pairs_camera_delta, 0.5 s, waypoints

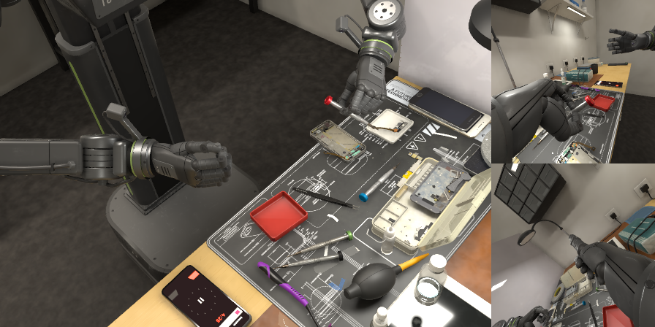R -26 -34 744, 87 -43 24, 48 62 -62, 0, tips 54 81 67, 19 49 74, 4 50 78, -10 47 74, -25 43 64. L 179 -92 918, -49 77 40, -8 -50 86, 0, tips 15 -27 90, 16 -43 91, 6 -37 53, -9 -35 47, -18 -35 43. Base. Camera 763, -11 -65 -75

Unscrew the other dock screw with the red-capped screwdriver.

R: position x=+0 y=+0 z=+0 thumb thumb_x=+0 thumb_y=+0 thumb_z=+0 index index_x=+0 index_y=+0 index_z=+0 middle middle_x=+0 middle_y=+0 middle_z=+0 ring ring_x=+0 ring_y=+0 ring_z=-1 little little_x=+0 little_y=-1 little_z=+0 | L: position x=+0 y=+5 z=-10 rotation rx=-4.0 ry=-22.5 rz=-3.2 grip=+1 thumb thumb_x=+1 thumb_y=-6 thumb_z=-2 index index_x=+1 index_y=+7 index_z=-4 ring ring_x=+0 ring_y=+0 ring_z=+0 little little_x=+1 little_y=+1 little_z=+1 | base forward=+0 left=+0 turn_left=+0.0
